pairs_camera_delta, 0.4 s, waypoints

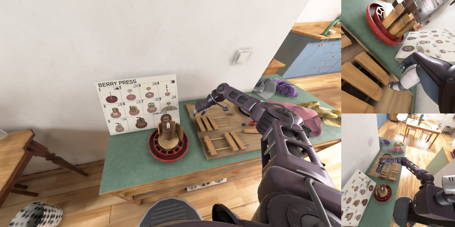R 168 7 692, -4 54 84, -98 13 -13, 23, tips 13 15 105, 13 64 106, 5 37 62, -8 34 55, -18 33 50. Base. Camera 1380, 0 -68 -74

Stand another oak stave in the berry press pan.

position x=-2 y=+15 z=+34 thumb thumb_x=+0 thumb_y=+0 thumb_z=+0 index index_x=+0 index_y=+0 index_z=+0 middle middle_x=+0 middle_y=+0 middle_z=+0 ring ring_x=+0 ring_y=+0 ring_z=+0 little little_x=+0 little_y=+0 little_z=+0 | base forward=+0 left=+0 turn_left=+0.0
